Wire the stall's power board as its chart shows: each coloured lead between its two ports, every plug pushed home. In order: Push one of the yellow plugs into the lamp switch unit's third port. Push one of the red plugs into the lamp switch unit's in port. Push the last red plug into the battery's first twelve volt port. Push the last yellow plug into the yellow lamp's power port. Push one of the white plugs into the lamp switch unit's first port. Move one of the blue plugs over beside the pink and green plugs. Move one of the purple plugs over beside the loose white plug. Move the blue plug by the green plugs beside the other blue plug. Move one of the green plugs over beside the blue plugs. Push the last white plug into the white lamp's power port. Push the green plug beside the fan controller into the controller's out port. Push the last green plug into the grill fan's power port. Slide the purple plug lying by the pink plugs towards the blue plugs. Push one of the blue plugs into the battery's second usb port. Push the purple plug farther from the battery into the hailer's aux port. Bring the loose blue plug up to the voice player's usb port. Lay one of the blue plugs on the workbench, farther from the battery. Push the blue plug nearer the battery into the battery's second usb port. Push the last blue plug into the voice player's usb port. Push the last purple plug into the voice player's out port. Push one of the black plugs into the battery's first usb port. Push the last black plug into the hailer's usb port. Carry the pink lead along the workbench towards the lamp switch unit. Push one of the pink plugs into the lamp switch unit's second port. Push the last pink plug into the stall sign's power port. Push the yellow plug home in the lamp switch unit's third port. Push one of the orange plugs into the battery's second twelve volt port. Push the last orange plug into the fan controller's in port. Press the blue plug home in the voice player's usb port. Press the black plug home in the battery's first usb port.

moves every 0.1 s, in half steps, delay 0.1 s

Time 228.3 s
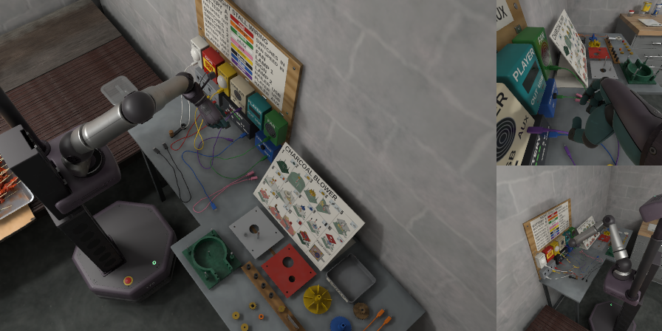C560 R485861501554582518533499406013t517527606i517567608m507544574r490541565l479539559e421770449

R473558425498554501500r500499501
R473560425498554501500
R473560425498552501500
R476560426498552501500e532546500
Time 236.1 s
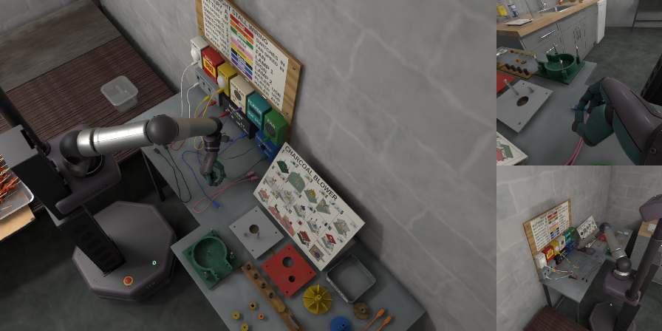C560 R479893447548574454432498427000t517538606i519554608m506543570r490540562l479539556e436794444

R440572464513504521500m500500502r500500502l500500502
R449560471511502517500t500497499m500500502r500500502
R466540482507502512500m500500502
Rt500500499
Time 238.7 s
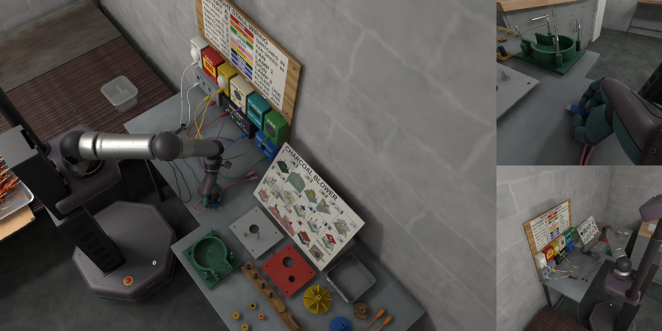C560 R475914434538583459432495427006t517531606i518563608m506543574r490540566l479539559e439805436

Rt500502500i501495500
Rt500501500i500499500
Rt501503498i501496497m500500499r500500499l500500499
Rt501508495i501491494m500500497r500500497l501500497
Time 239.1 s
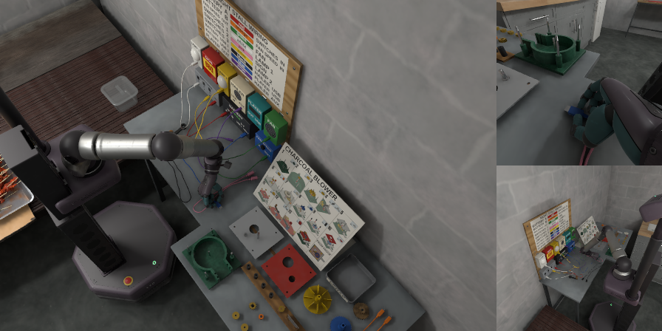C560 R475914434538583459432495427004t517532607i519559609m506544574r490540566l479539559e439805436

Rt501512494i502488493
Rm500500497r500500497l501501497
Rt502513493i503487493m500500497r500500497
Rm500500497r500500497l500500498
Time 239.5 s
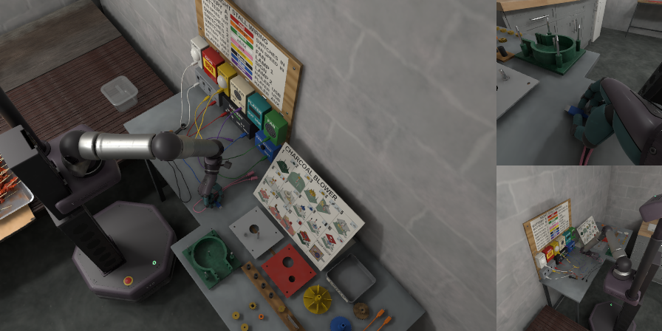C560 R475914434538583459432495427004t517532607i518559608m506544571r490540563l479539556e439805436

Rt501513493m500500497r500500497l500500498
hold
Rt502513493m500500497r500501497l500501498
R497486499
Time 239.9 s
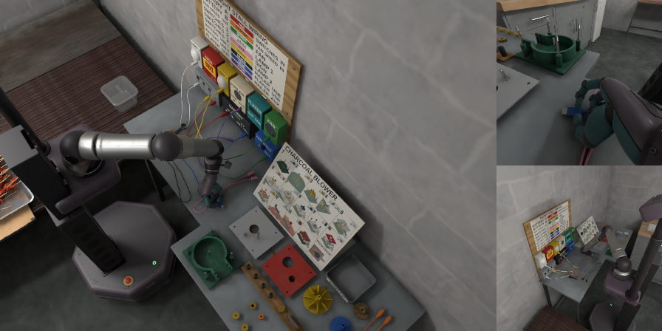C560 R475913434538583459432495427003t517533607i525557608m506544567r490540559l479540554e439805436

R495462498m500500497l500501498
R501436513498492494500t503513492i496488492m500501498r500501499e486454497
R514418538495480487500
R526408563490470480500
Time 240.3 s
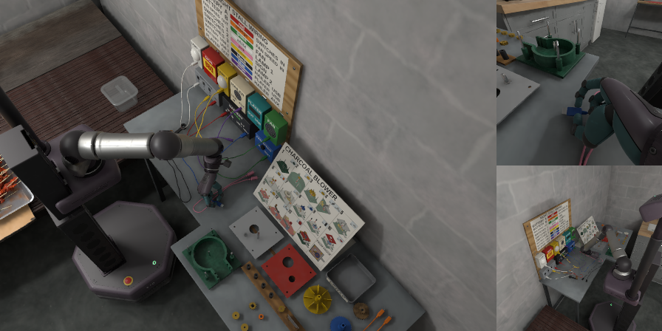C560 R475909434538583459433495426003t518533607i525558608m506544564r490541557l478541551e438801435

R536404580488462477500m500501499r499501499l500501500
R539404588487460475500
R539404590487458475500
R539408588489460474500
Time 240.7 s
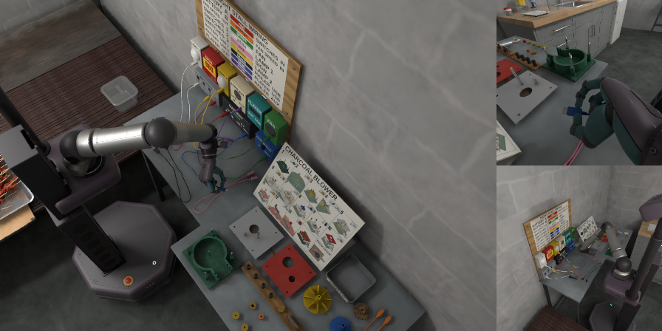C560 R481895445554576464447497415003t518533607i524558608m506545563r490542556l478542551e435791442

R539410583489462474500
R537418578492464475500
R534424570494466476500t504513492i497487492r500501500
R529430566497468477500e478468520
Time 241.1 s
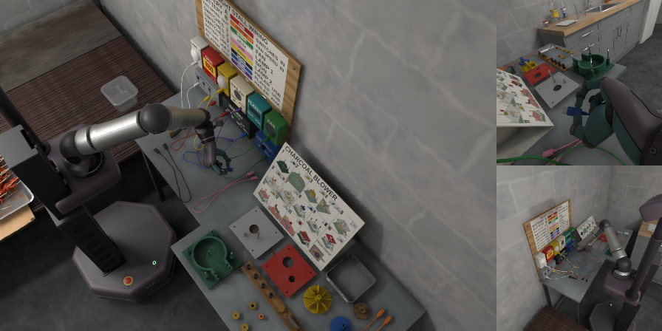C560 R488880459570565473465498406003t518533607i524558608m506545563r490542556l478542551e431783450

R527434560498470479500
R526438556499472481500i502488493
R527440554499474481500
R527440554499474481500
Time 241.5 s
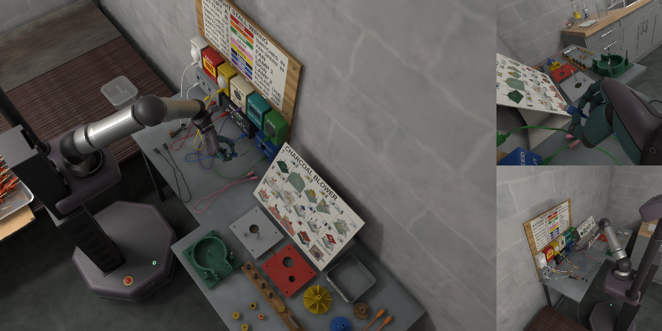C560 R493870469581557484481500402004t520533607i518558609m506545563r490543556l478542551e428778453

R527440554500474480500
R526440552500474480500
R526440552500474480500
R524448548498472486500
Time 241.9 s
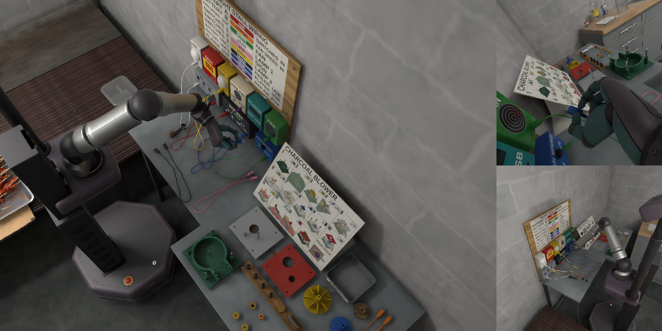C560 R498860478588548496495501400004t521533607i518559609m506545563r490543556l478542551e425774455

R524460542497472493500
R520480533495470504500t500513493
R516496522493470514500
R512510514491468521500
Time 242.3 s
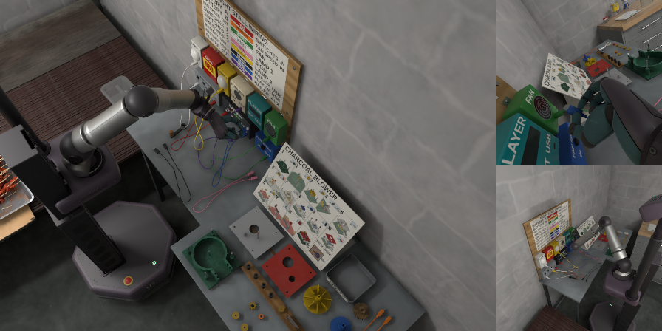C560 R502853486590543509510499401004t521533607i518559609m506545563r490543556l478542551e422771456

R512516512491468525500
R511520511489468526500
R511520511489470526500
R512520512489468526500e498496470
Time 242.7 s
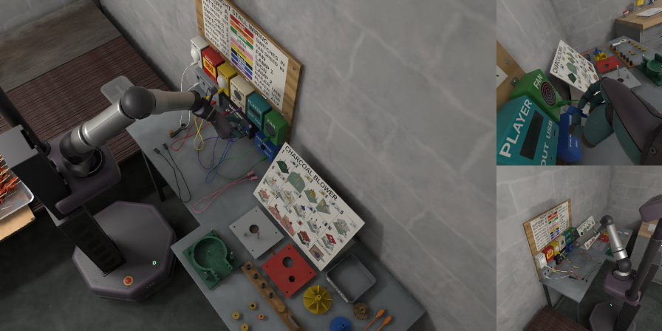C560 R504856489581555521527497404004t520533607i518559609m506545562r490543556l478542551e420769452

R514520512490468528500
R514520512490468528500t500513493i503487491
R513522510490470528500
R514522512489470526500
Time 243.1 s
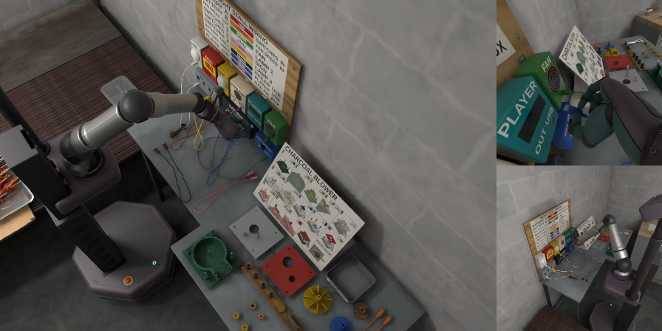C560 R506860492568567530543497410004t520533607i518559609m506545562r490543556l478542551e420768448

R512520512489470526500
R517520515492474523500
R523518519494482516500
R523514519497488508500
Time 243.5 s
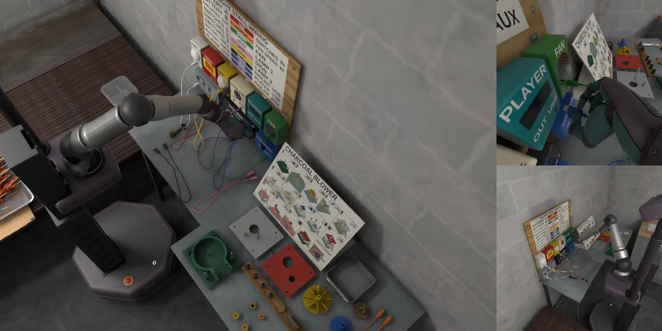C560 R508864494552578535557499418004t520533607i519559609m506545562r490543556l478542551e420769445

R515508515
hold
R500500500500500500500
R499498498
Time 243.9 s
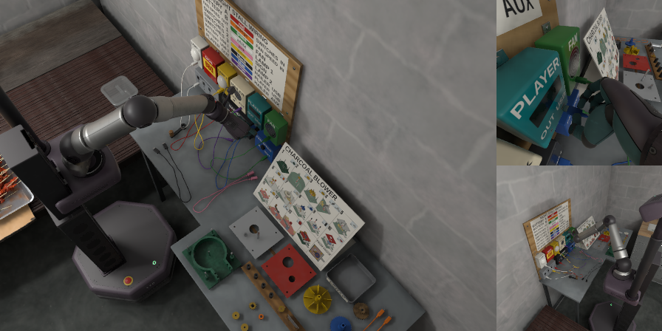C560 R510866497547580537562500421004t520533607i519558609m506545562r490543556l478542551e423771446

hold
Rt499513493
R499496498497500503500t499515491i502485490
R499494498494498507500
R501490497489498509500t500516491i502484490
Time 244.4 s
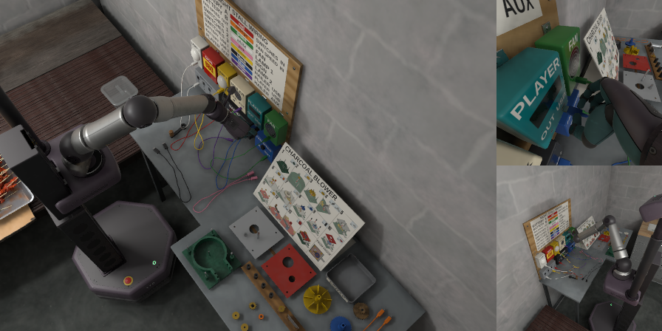C560 R511866496547580536561500421004t519533607i519559609m506545562r490543556l478542551e423771446

R499490498488496512500
R500490500489496509500
R501494502492498508500
R503496501
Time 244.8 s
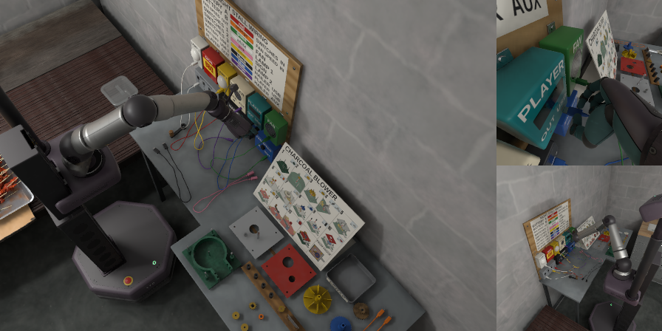C560 R511865496542585532563499422004t518533607i520558609m506545562r490543556l478542551e422771446

R503498503
R506498504500504500500
R505498507500510500500
R504498509500516500500
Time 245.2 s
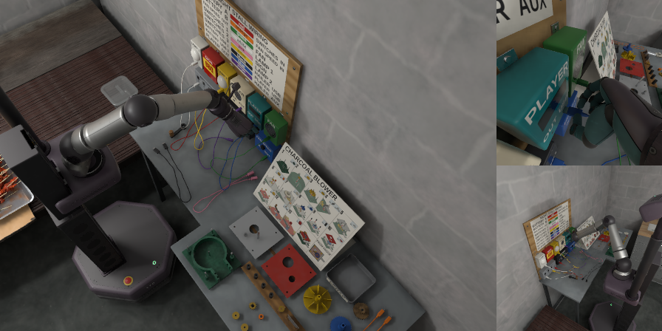C560 R512865496540586530563498422004t518533607i520558609m506545562r490543556l478542551e423771447

R505498511500514500500
R506498510499510498500
R507498512
hold
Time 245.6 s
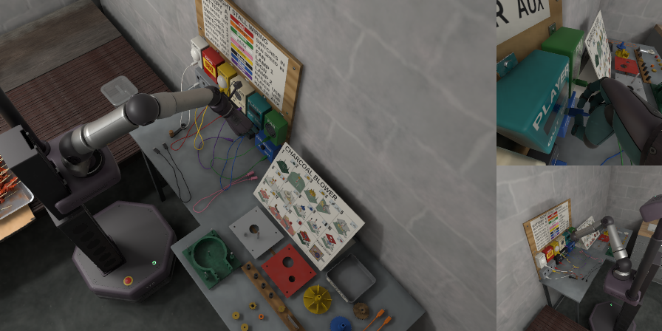C560 R512865497542586527557498418004t515533607i519559609m506545562r490543556l478542551e424773450

R506498508502502499500
Rt506515492i502483489
hold
hold
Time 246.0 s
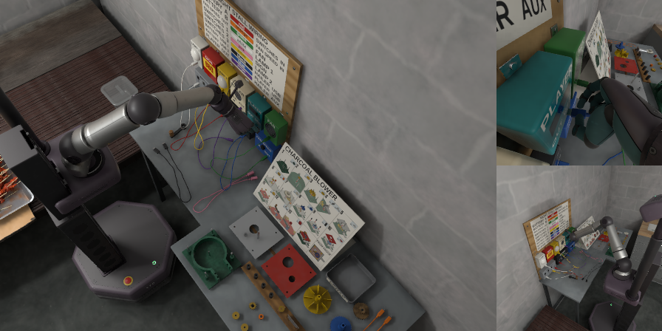C560 R513865498543586527556498417004t515533607i519559609m506545562r490543556l478542551e425773451

hold
hold
hold
hold
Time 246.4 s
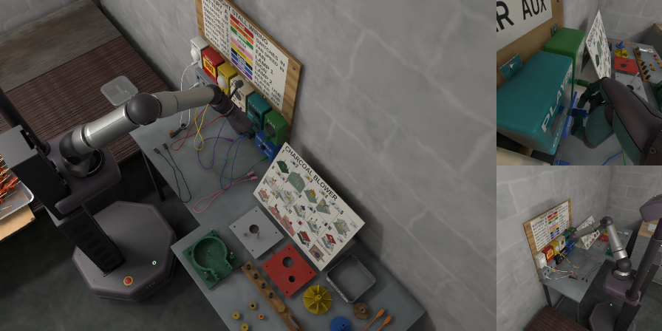C560 R513865498543586527556498417004t516533607i519559609m506545562r490543556l478542551e425774451

hold
hold
hold
hold
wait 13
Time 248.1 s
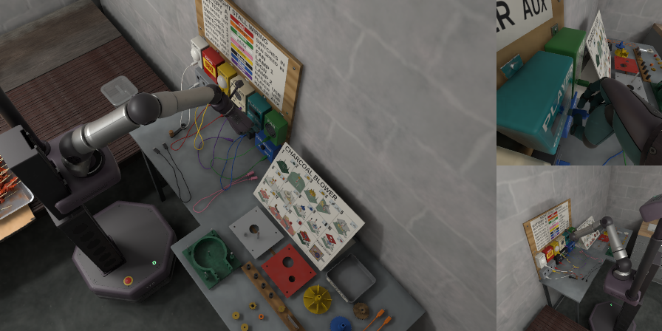C560 R513865498543586527556498417004t517533607i519559609m506545562r490543556l478542551e425774451

R496498500500496500500
R494498496500494500500
R491500493500492500500
R489500489500492500500
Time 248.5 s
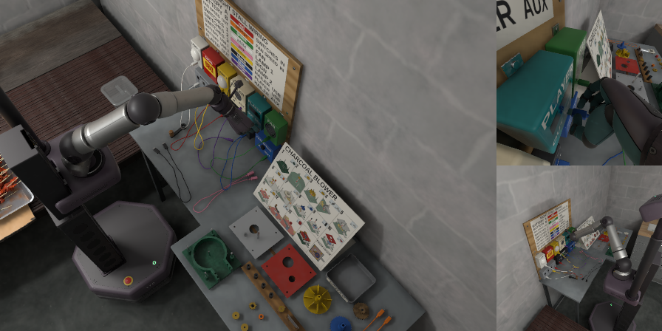C560 R513865498543586528557498418004t518533607i519558609m506545562r490543556l478542551e424773450

R488500488500492500500
R488500488500492500500
R487500490500492500500
R489498489500492500500
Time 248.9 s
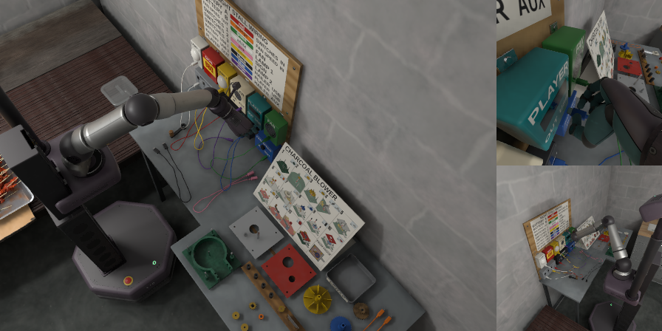C560 R511865496541586529561498421004t519532607i519558609m506545562r490543556l478542551e423772448

hold
hold
hold
hold
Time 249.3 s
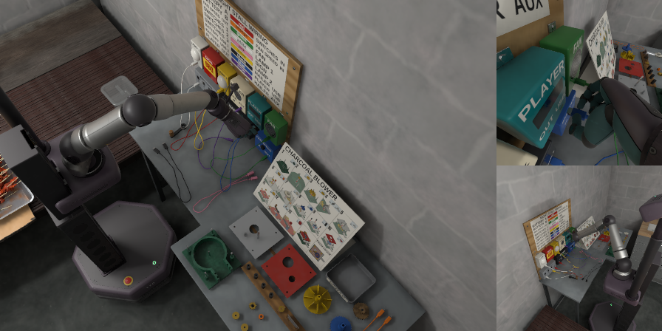C560 R510865495540586531563498422004t519532608i519558609m506545562r490543556l478542551e422770447

hold
hold
R497500497
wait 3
R509496507
R519494514502502499500
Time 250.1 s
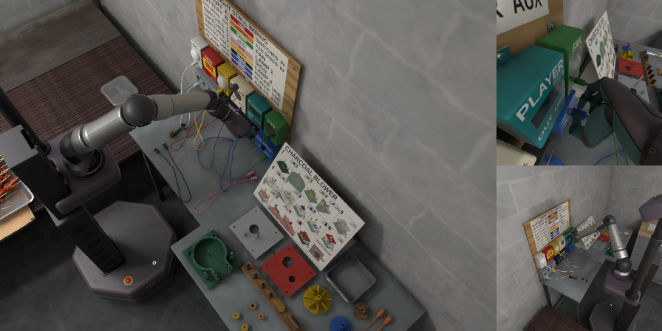C560 R510865495540586531563498422004t519532608i519558609m506545562r490543556l478542551e422770446

R521494515
R516496513500504500500
R510496509499508498500
R506496508499512498500
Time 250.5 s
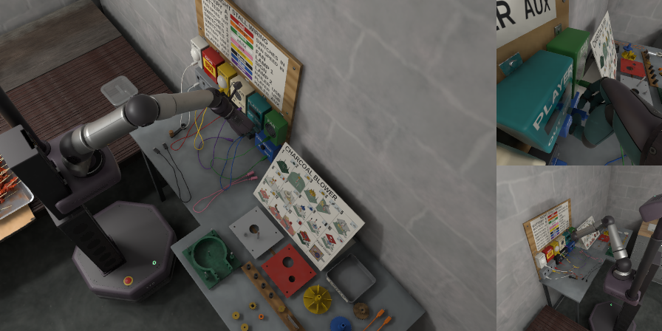C560 R513864497541586530562498422004t519532607i519558609m506545562r490543556l478542551e423772448

R506496508499514498500
R506498510500512500500
R506498510
R508498510
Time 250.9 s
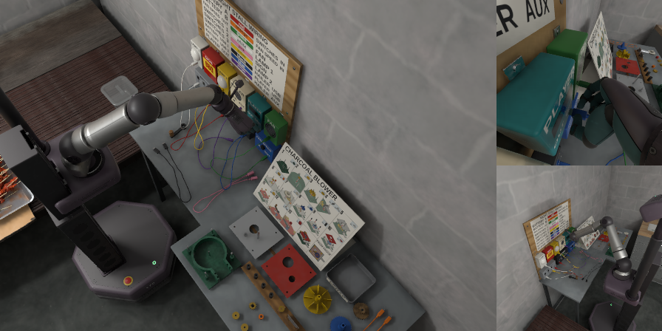C560 R514864498543586527556498417004t517532607i519558609m506545562r490543556l478542551e425773450

hold
R505500507
hold
hold
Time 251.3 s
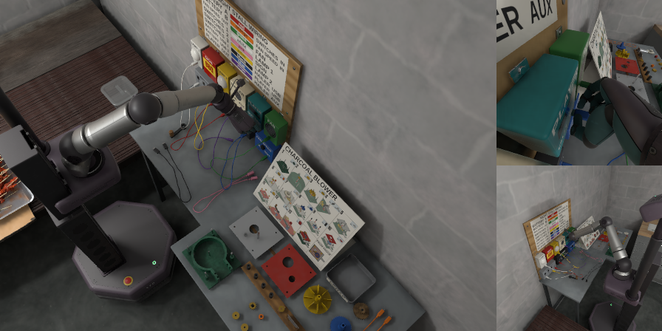C560 R515864499543586527556498417004t517532608i519558609m506545562r490543556l478542551e425774451

hold
hold
hold
hold
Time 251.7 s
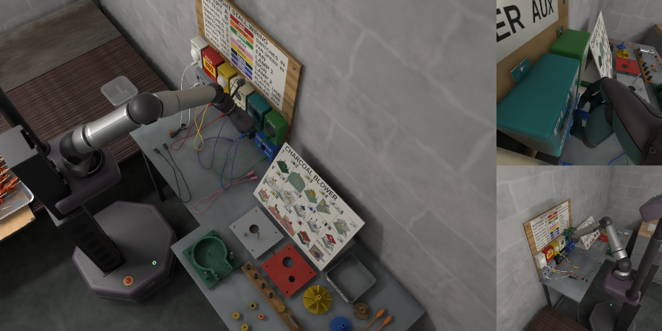C560 R515864499543586527556498417004t518532607i519558609m506545562r490543556l478542551e425775452

hold
hold
hold
Rt500511494i501491495
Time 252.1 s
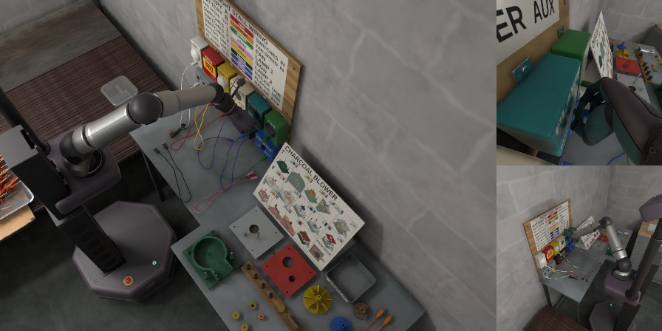C560 R515864500543586527556498417000t519539604i520550604m506545562r490543556l478542551e425775452

hold
Rt499500502i499501503m500498512r500497510l501497508
Rt499502502
R497498499t499503502
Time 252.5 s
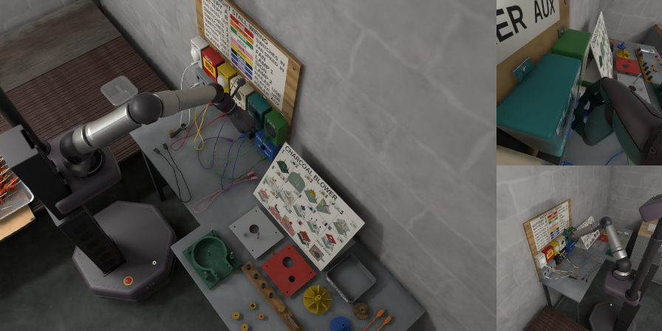C560 R515864500543586527556498417000t518539606i520551607m506543569r490541562l479539556e425775452

R496496502t500503498i500497498m500500502
R494496502t500502498i500496498m500500497r500501498l500501498
Rr500500497
Rm500500497r500500497l501500497
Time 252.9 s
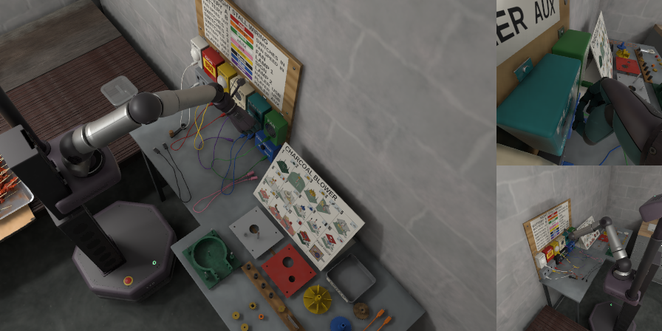C560 R515864500543586527556498417000t517540606i519551607m506543572r490541565l478539558e425774452

Rm500500497r500500497l501500498
Rr500501498
hold
Ri500498499r500501499
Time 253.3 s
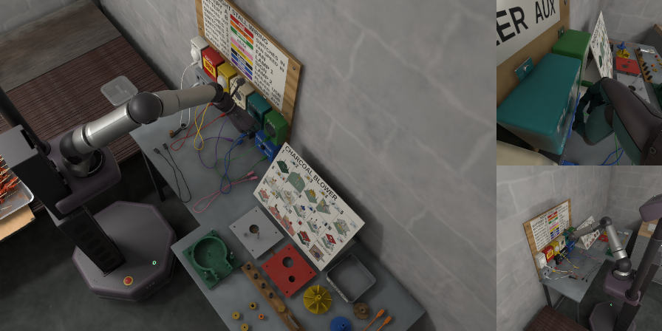C560 R515864500543586527556498417000t517540606i519551607m507543569r490541561l479540555e425774452

hold
R494496496t500501499i500499499
R478486488500496500500t500497500i500504500m500500501r500499501l500500501
R456474477500492500500t500491501i499512501m500500502r500499503l500500502
R426464463499486498500t500488501i498516501m500499504r500499505
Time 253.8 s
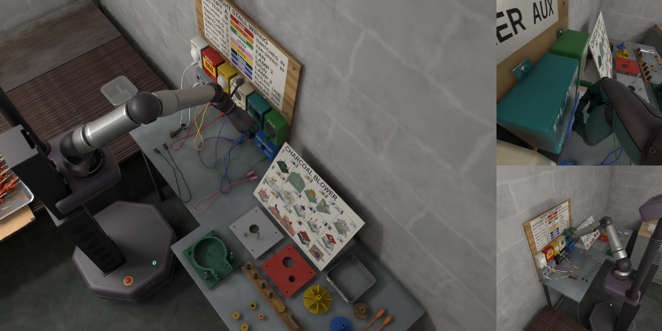C560 R513863499543586527557498418000t517538606i519553607m507543569r490541562l479540556e425774451

R402468458501482497500t500490501i498512500r500499503l500500502
R385496463501478497500t500495500m500501503r500500502l500500502
R379528475502478499500t500498499
R382560486500478500500t500500499i500499500e476480484
